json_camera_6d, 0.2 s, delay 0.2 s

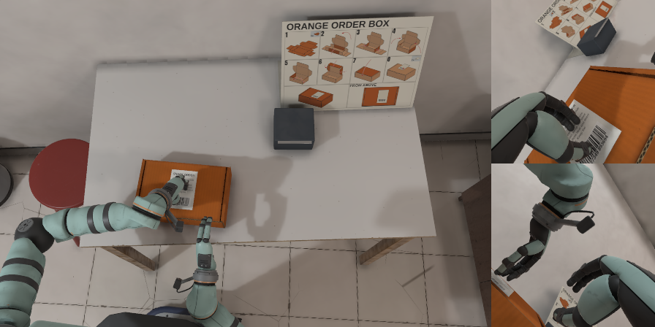R -102 167 1216, 10 -70 70, 2 -71 -71, 35, tips 12 16 104, 18 63 105, 4 63 105. L -182 86 1280, 5 29 96, -35 90 -26, 28, tips 13 -19 105, 18 -60 105, 3 -60 105. Base. Camera 1326, -3 -34 -94
{"right": {"position": [-0.102, 0.167, 1.216], "rotation": [-0.995, -0.081, 0.056, 0.018, -0.707, -0.707], "gripper": 0.035, "thumb": [0.012, 0.016, 0.104], "index": [0.018, 0.063, 0.105], "middle": [0.004, 0.063, 0.105]}, "left": {"position": [-0.182, 0.086, 1.280], "rotation": [0.935, 0.324, -0.144, -0.351, 0.900, -0.259], "gripper": 0.028, "thumb": [0.013, -0.019, 0.105], "index": [0.018, -0.060, 0.105], "middle": [0.003, -0.060, 0.105]}, "base": [0.000, 0.000, 0.000]}

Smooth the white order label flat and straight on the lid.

{"right": {"position": [-0.006, 0.148, 1.202], "rotation": [-0.995, -0.086, 0.059, 0.019, -0.706, -0.708], "gripper": 0.067, "thumb": [0.012, -0.001, 0.104], "index": [0.018, 0.079, 0.105], "middle": [0.004, 0.079, 0.105]}, "left": {"position": [-0.181, 0.093, 1.292], "rotation": [0.935, 0.324, -0.143, -0.352, 0.898, -0.264], "gripper": 0.027, "thumb": [0.013, -0.019, 0.105], "index": [0.018, -0.060, 0.105], "middle": [0.003, -0.060, 0.105]}, "base": [0.000, 0.000, 0.000]}
